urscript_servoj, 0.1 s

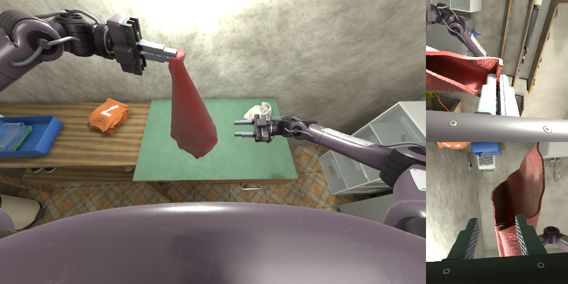R joints 50 49 -86 73 -11 61 42, 508 -103 294, 4 100 -9, -100 4 -2, 46. L joints 80 67 -71 104 -31 57 -15, 487 97 627, -9 -98 -17, 4 -17 98, 3. Torso joints 919. Base. Head 0 60. Camera 123 0 853, 50 0 -87, 0 -100 0
servoj([0.8720, 0.8561, -1.5047, 1.2753, -0.1846, 1.0602, 0.7326]) # right
rq_move(147) # right
servoj([1.3967, 1.1658, -1.2472, 1.8121, -0.5328, 0.9877, -0.2642]) # left
rq_move(249) # left
set_torso([0.919])
set_base([0.000, 0.000, 0.0000])
set_head([-0.0011, 1.0481])

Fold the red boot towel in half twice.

servoj([0.8686, 0.8071, -1.4881, 1.2415, -0.1869, 1.0689, 0.7472]) # right
servoj([1.3984, 1.1660, -1.2477, 1.8126, -0.5346, 0.9875, -0.2661]) # left
rq_move(254) # left
set_head([0.0005, 1.0474])
